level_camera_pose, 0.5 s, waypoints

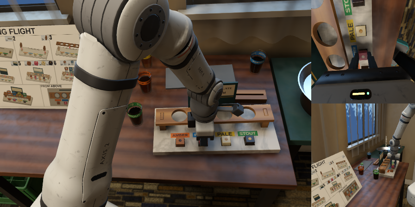R 67 741 460, 1 100 0, -4 0 -100, 25. Base. Camera 789, -8 77 63, 99 10 0
R517685365501600500496500400025 B500500500

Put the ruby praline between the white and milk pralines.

R517688365501600500497500400023
